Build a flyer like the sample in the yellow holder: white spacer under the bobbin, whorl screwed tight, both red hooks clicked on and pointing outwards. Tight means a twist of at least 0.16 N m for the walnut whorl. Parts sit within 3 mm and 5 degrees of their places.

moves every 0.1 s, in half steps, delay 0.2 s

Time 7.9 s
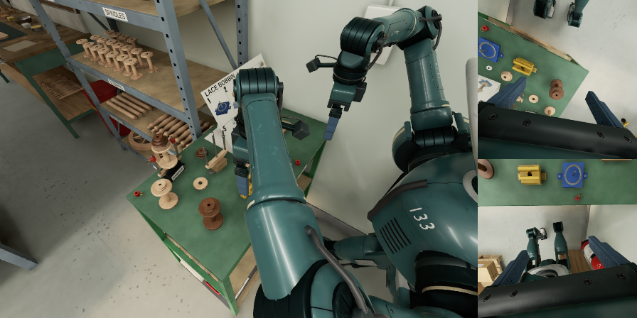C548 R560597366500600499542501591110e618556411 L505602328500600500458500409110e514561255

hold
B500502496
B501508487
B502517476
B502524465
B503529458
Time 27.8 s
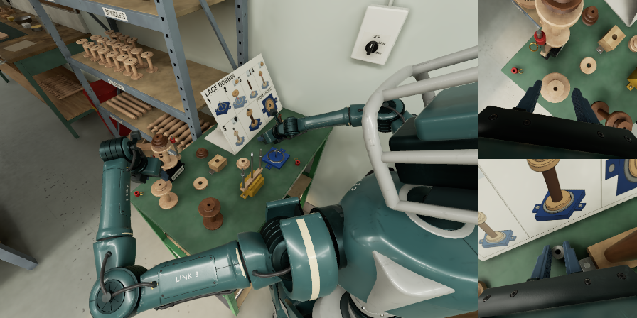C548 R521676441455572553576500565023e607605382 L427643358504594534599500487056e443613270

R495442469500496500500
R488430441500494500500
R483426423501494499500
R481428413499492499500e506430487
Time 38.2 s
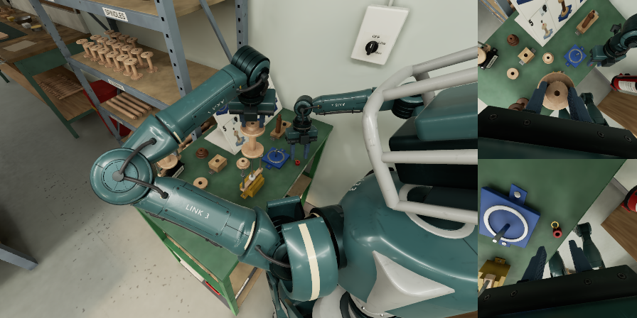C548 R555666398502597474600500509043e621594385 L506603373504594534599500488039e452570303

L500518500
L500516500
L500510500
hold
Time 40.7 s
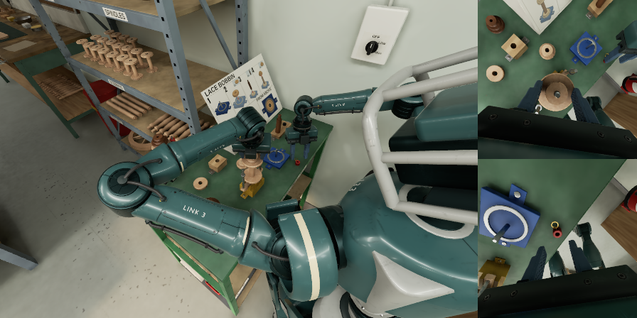C548 R555666398502597474600500509043e621594385 L506637373504594535599500488056e447582305

L499482501
L497462503499498499500
L488450511497484500500
L473452521494464500500e515468510
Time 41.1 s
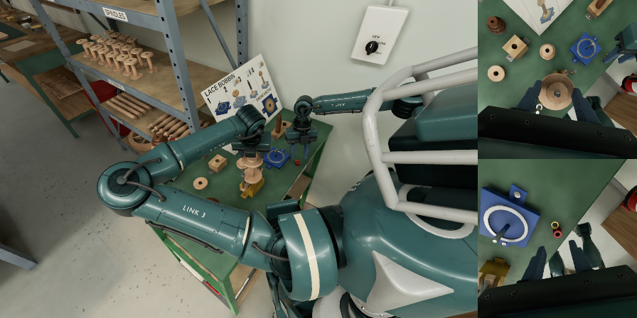C548 R555666398502597474600500509043e621594385 L506634373505594534599500488056e447581305

L450486538490436499500e520470526
L433524551489414498500e519480539
L425544557488404495500e521490548
L427544558490404494500e523494550
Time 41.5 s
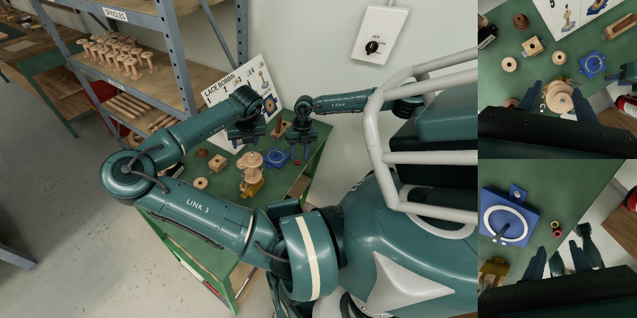C548 R555666398502597474600500509043e621594385 L498628379494596528597499523056e450576307

L430544555491404492500
L429544555492402491500
L431544556494402489500
L432544558495404488500e516536554
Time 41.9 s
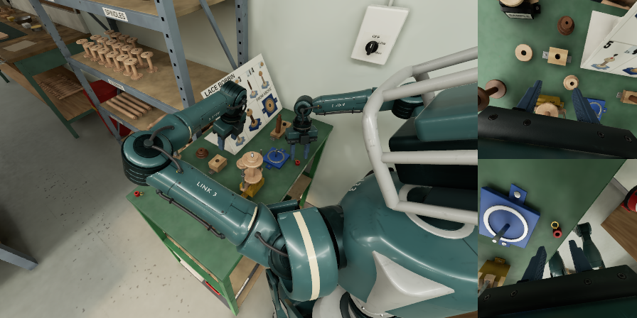C548 R555666398502597474600500509043e621594385 L483638391484598512558500581056e455575318

L434546559498404487500
L434548559501404487500
L435548560505404488500
L435550560506404490500
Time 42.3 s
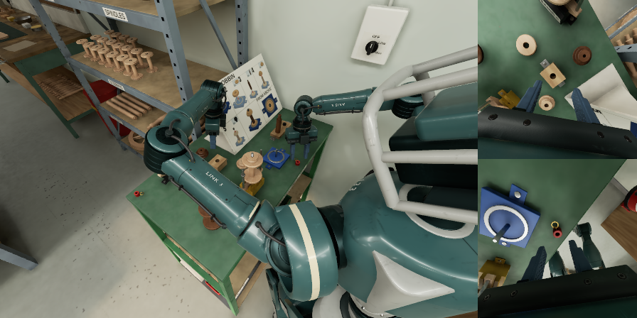C548 R555666398502597474600500509043e621594385 L468647404490599498489501599056e459582330

L442552556506414490500
L452550548507428493500
L469544532505456497500
L487534515504480498500
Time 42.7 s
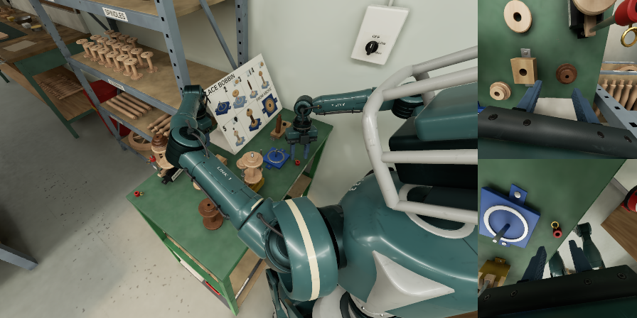C548 R555666398502597474600500509043e621594385 L455658415499600498430501572056e465592341

L496518504
L500506500
hold
hold
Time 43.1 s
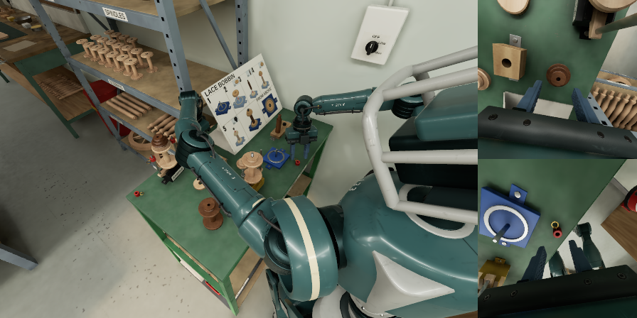C548 R555666398502597474600500509043e621594385 L452664418501600500420500560056e469598346

L496514499501500501492
L494528498
L496540496
L499542499
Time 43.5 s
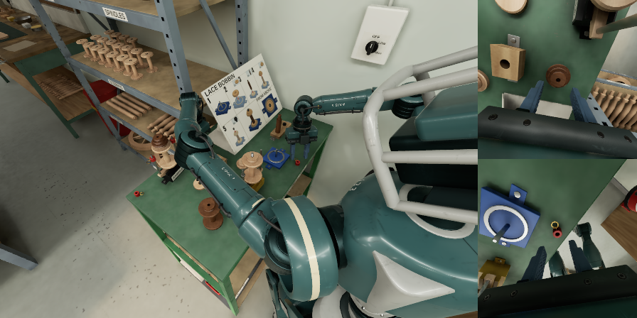C548 R555666398502597474600500509043e621594385 L452666418500600501420499560048e468598345

L500534500
L500522500
L500510500
hold
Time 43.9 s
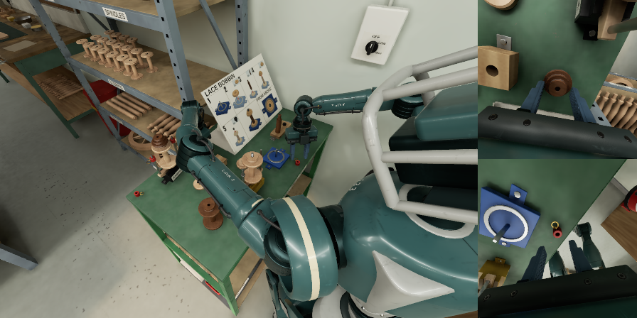C548 R555666398502597474600500509043e621594385 L451673418500600501420500560048e468602346

hold
L500500500500500500460
L500500500500500500460
L500500500500500500460
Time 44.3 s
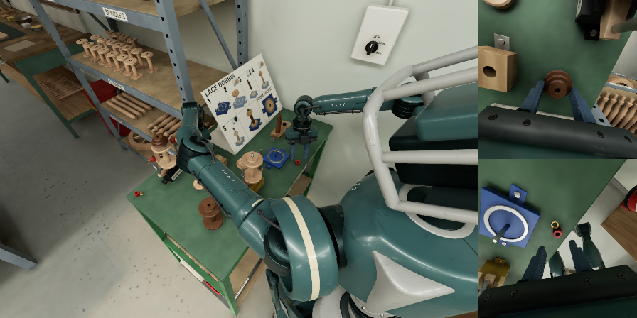C548 R555666398502597474600500509043e621594385 L451674418500600501420499560046e468603346

hold
hold
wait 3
L501482499
L508460494500502500500
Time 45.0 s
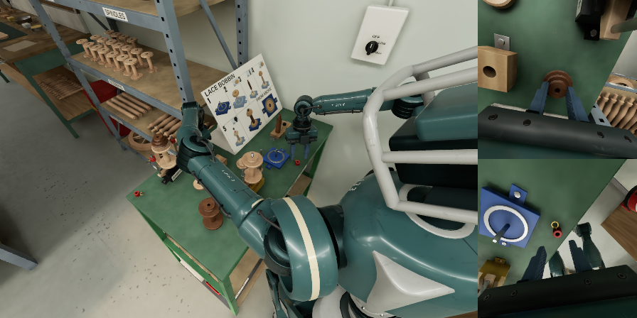C548 R555666398502597474600500509043e621594385 L451674418500600501420499560032e468603346

L528438477500508500500
L551426455499516501500
L566420441500520500500e461426438
L576420436499520499500e470436438
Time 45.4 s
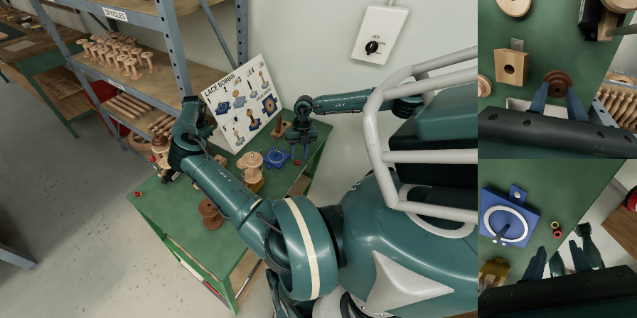C548 R555666398502597474600500509043e621594385 L456665415500600501423499564032e465597342

L578422433499520499500
L577422435499522499500
L575422433497522500500
L577424435497522500500
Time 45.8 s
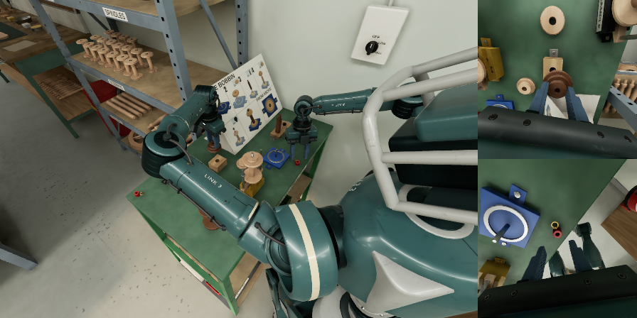C548 R555666398502597474600500509043e621594385 L471648401500600501433499574032e457584329

L577424435499520499500
L577424435499520499500
L577422435499522499500
L577428435499522499500e512462481
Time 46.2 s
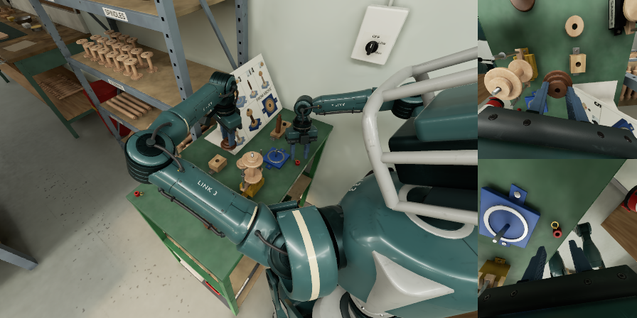C548 R555666398502597474600500509043e621594385 L488631387500600501445499584032e455576320

L572454441497520500500
L561486450497516500500
L537512471499510499500
L512522489
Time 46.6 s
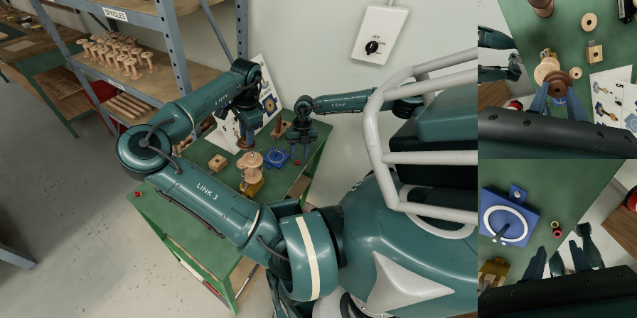C548 R555666398502597474600500509043e621594385 L503619374500600501459499591032e457569315

L501516499
hold
L500502500
hold
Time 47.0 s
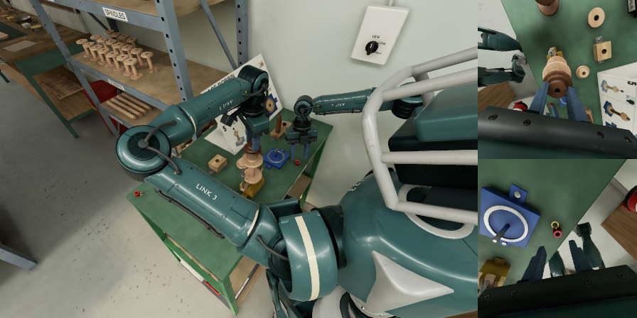C548 R555666398502597474600500509043e621594385 L506622372500600501461500592032e456570315

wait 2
L500508500
L500518500
L500522500
L500518500501500499500
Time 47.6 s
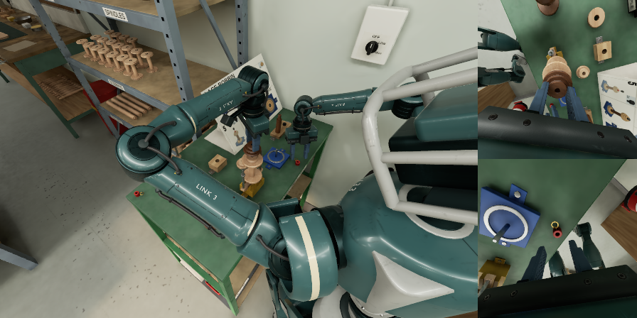C548 R555666398502597474600500509043e621594385 L506623372500600501461500592032e456570315

L500516500
L500516500
hold
hold
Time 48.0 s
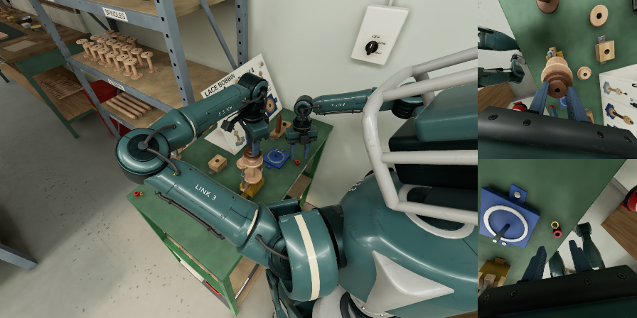C548 R555666398502597474600500509043e621594385 L506627372501600501461499592032e455572316

hold
L500506500500528500500
L500506500500560500500
L499506501500588500500e496510504
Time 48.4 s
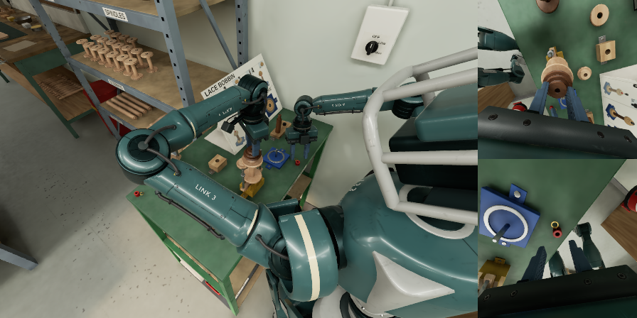C548 R555666398502597474600500509043e621594385 L506628372501600501463499593032e455572316

L499506501501602501500
L500506500501610501500
L499506501501612501500
L499506501501612501500
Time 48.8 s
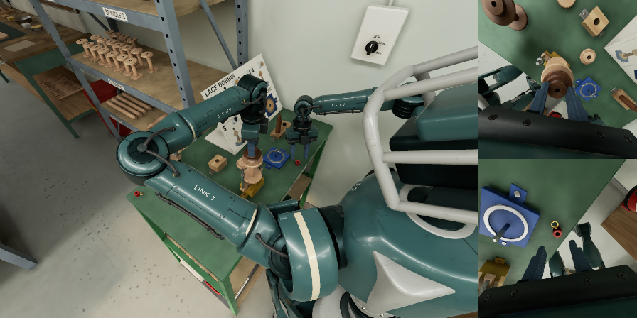C548 R555666398502597474600500509043e621594385 L506628372501600500528499596032e454574317

L500506503501610501500e496510502
L500504503501612501500
R500500500 L501504501503612500500
L500504503503612500500
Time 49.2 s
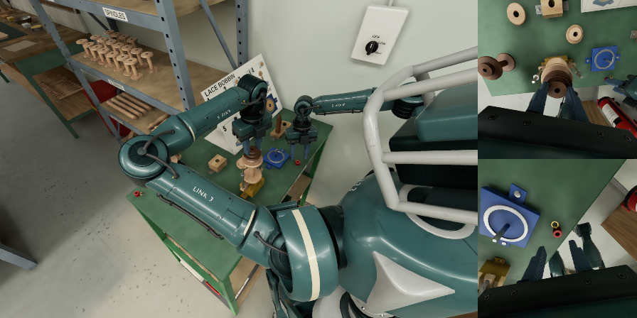C548 R555666398502597474600500509043e621594385 L506628371501600500589499546032e453577318

L501504501503612500500e496512502
L501504501503612500500
L500504503501612501500
L500504503501612501500
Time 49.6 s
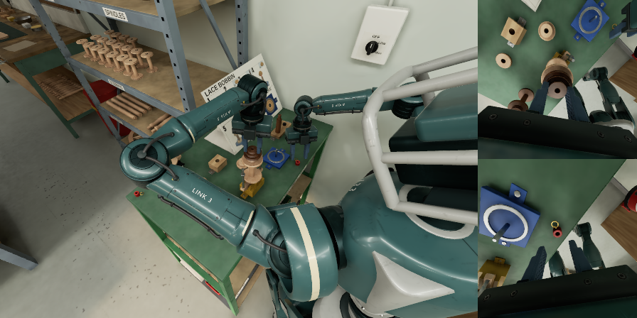C548 R555666398502597474600500509043e621594385 L506628371501600500594499466032e453580319

L500504503501610501500e497512503
L499504501501610501500
L499504501501612501500
L500504503503612500500e497512503
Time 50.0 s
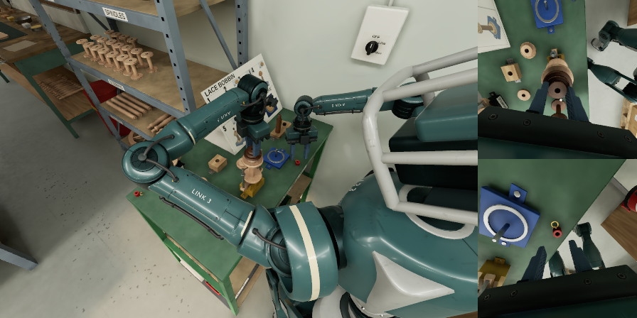C548 R555666398502597474600500509043e621594385 L506628371501600500540500408032e452583320

L500504503503612500500
L500504503503612500500
L500504503503612500500e499508501
L500504500503612500500
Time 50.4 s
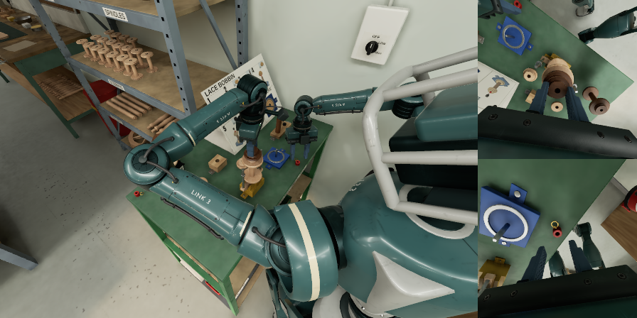C548 R555666398502597474600500509043e621594385 L506628372501600500460500408032e452585321

L500504500503612500500
L500504500503610500500
L500504500501608501500e497508500
L500504500501588501500
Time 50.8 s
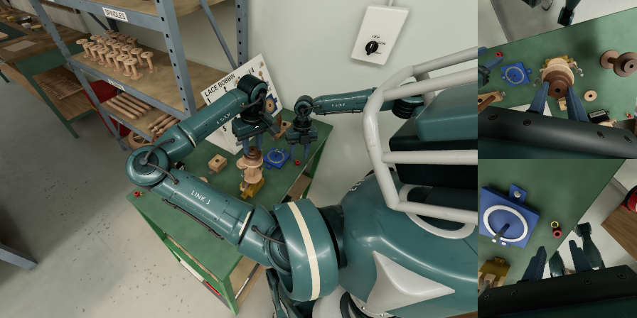C548 R555666398502597474600500509043e621594385 L506628372501600500406501466032e452588322

L500504500501562501500
L500504500500534500500
hold
hold
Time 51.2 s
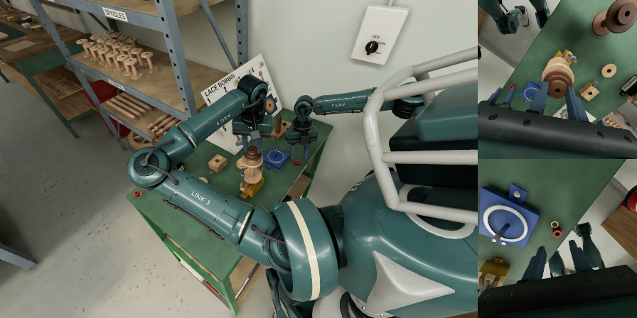C548 R555666398502597474600500509043e621594385 L506628372501600501402501522032e451589322

L499504499500502500516
hold
L500502500500500500500
hold
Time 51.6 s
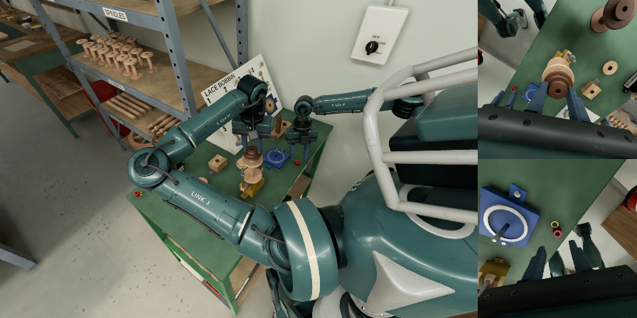C548 R555666398502597474600500509043e621594385 L506628372501600501403501525040e451589322

L500502500500494500500
L499502499500470500500
L499502499499442499500
L500502500499414499500
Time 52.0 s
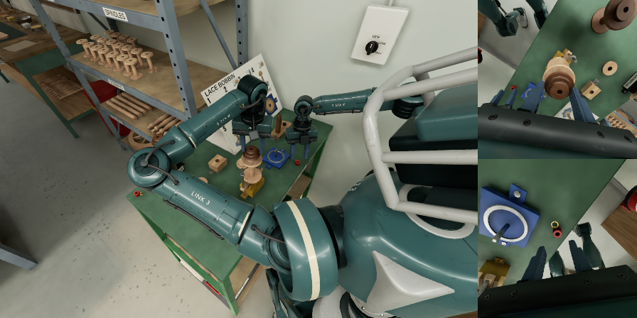C548 R555666398502597474600500509043e621594385 L506628372501600501402501520048e451589322

L500504500499396499500e501488496
L500502500499388499500
L500498500500386497500
L500500500500386497500e501490496
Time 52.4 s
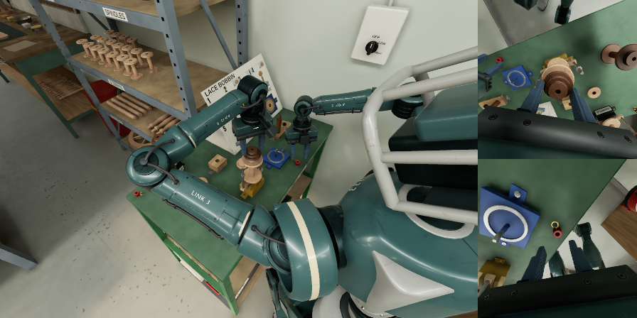C548 R555666398502597474600500509043e621594385 L506629372501600501410501456048e452588322

L500500500499388499500
L500500500499388499500
L500500500499386499500e502484494
L500500500500386500500
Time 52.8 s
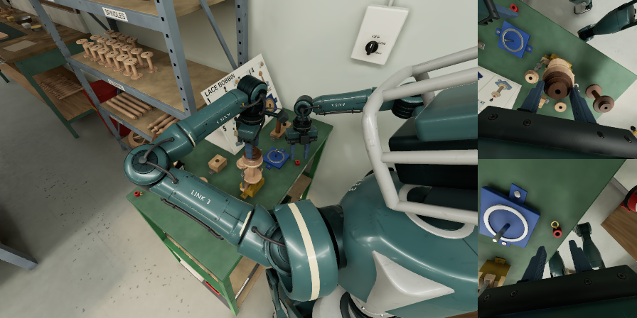C548 R555666398502597474600500509043e621594385 L506629372501600500472501404048e452586321

L500498500500388500500
L500500500499388499500
L500500500500386497500e501486493
L500500500500386500500
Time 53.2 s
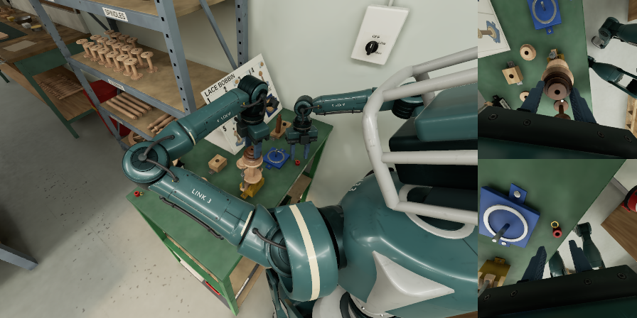C548 R555666398502597474600500509043e621594385 L506629372501600500553500415048e452583320

L500500500499388499500
L500500500499388499500e502486494
L500500500499386499500
L501500499500386500500
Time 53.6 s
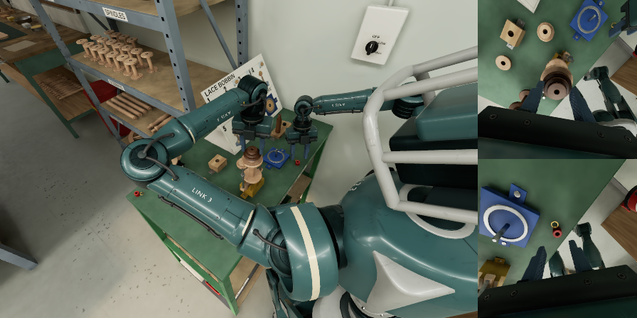C548 R555666398502597474600500509043e621594385 L506629372501600500599499483048e453581319

L500500500500388500500e502484491
L500500500499388499500
L500500500499386499500
L500500500500386500500
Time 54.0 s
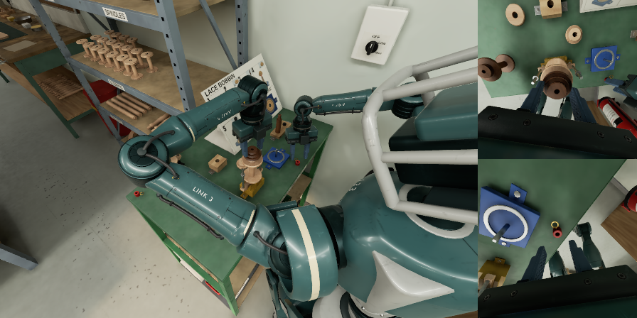C548 R555666398502597474600500509043e621594385 L506629372501600501578499562048e453578318

L500500500500392500500e505482494
L500500500499412499500
L500500500499438499500
L500500500500468500500
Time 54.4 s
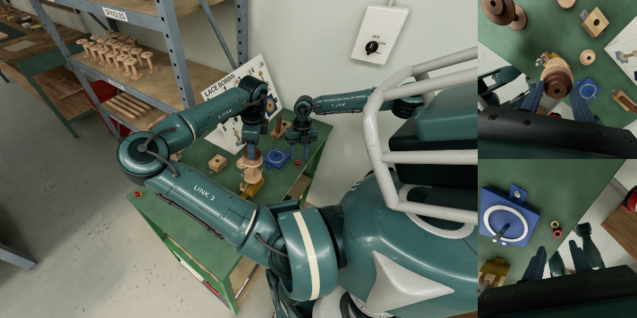C548 R555666398502597474600500509043e621594385 L506629372501600501509499600048e454574317

L500500500
hold
hold
L500500500500500500460
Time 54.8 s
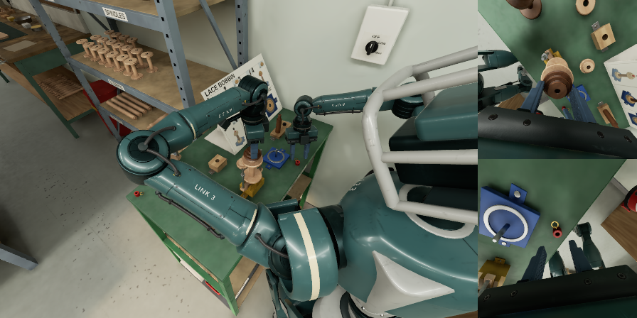C548 R555666398502597474600500509043e621594385 L506629372501600501489499599048e455573316

L500500500500500500460
L500500500500500500460
L500500500500500500490
L500500500500500500490
L500500500500500500490
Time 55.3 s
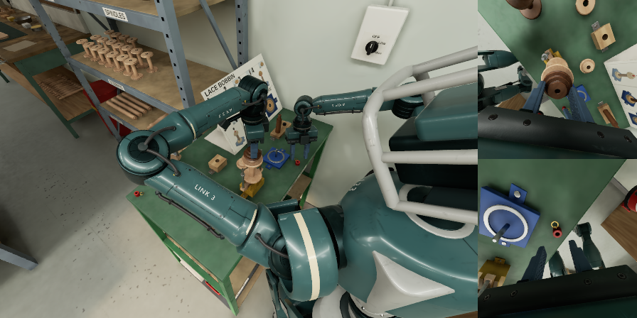C548 R555666398502597474600500509043e621594385 L506629372501600501489499599044e455573316

L500500500500500500490
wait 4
L500500500500528500500
L500500500500560500500
L500500500500588500500e496510502
L500502503501604501490
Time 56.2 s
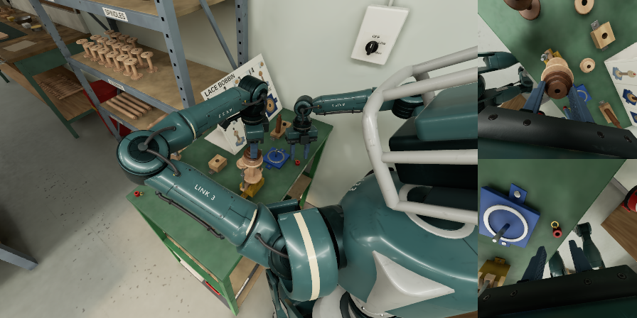C548 R555666398502597474600500509043e621594385 L506629372501600501496499600043e455574317

L499502501501606501490
L500502500501566499490
L500502500501522499490
hold
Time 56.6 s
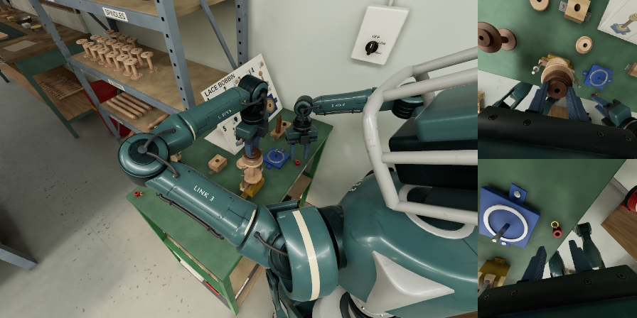C548 R555666398502597474600500509043e621594385 L506628372500600500555500584033e454577318

hold
L500502500500528500500
L500502500500562500500
L500502500501588501500
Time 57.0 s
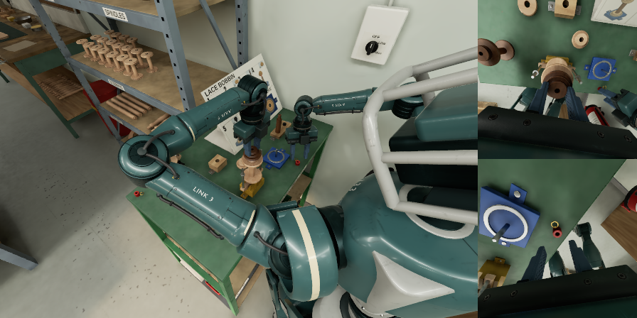C548 R555666398502597474600500509043e621594385 L506628371501600500570499572033e453577318

L500502500501604501500
L500502500501612501500e497510503
L500502503501616501500
L500502503501616501500
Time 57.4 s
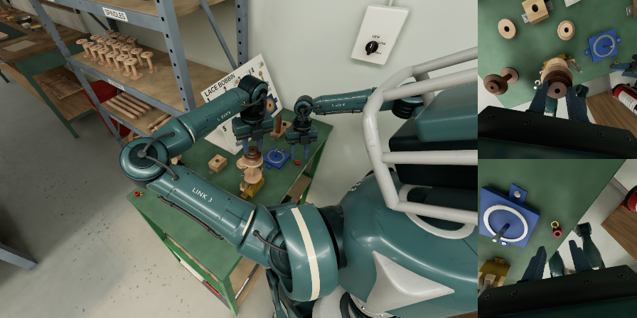C548 R555666398502597474600500509043e621594385 L506628371501600500598499520033e453580319

L500502503500616500500e497510503
L499502501501614499500
L500502500503614500500
L500502500503616500500
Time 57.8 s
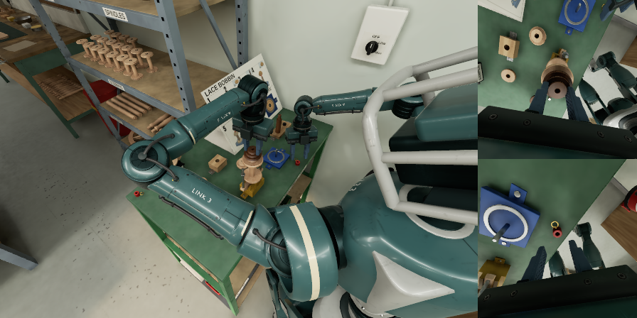C548 R555666398502597474600500509043e621594385 L506628371501600500579499439033e452582320

L501502501501616501500e499510504
L500502503501614501500
L500502503503616500500
L499502501503616500500
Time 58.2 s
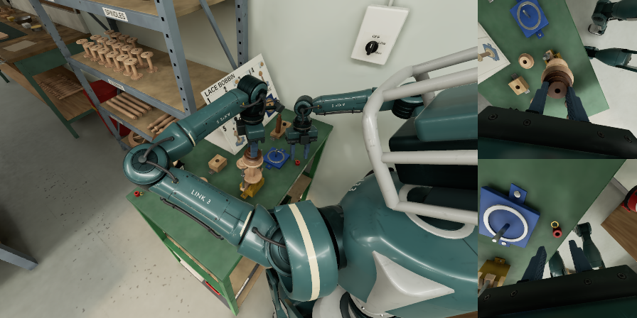C548 R555666398502597474600500509043e621594385 L506628371501600500506500400033e452585321

L500502500503614500500e497510500
L500502500503614500500
L500502500501616501500
L500502500500616500500e499508501
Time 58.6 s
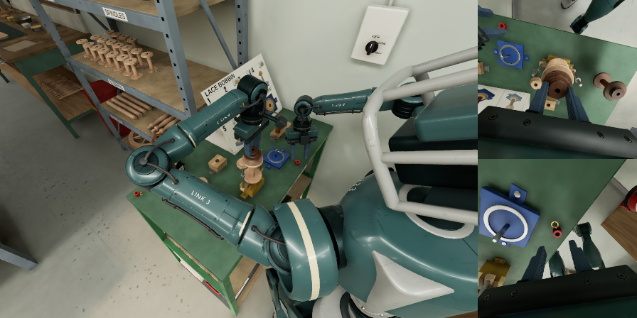C548 R555666398502597474600500509043e621594385 L506629371501600500429500429033e452588322

L500502500500610500500
L500502500500590500500
L500502500500564500500
L500502500500532500500
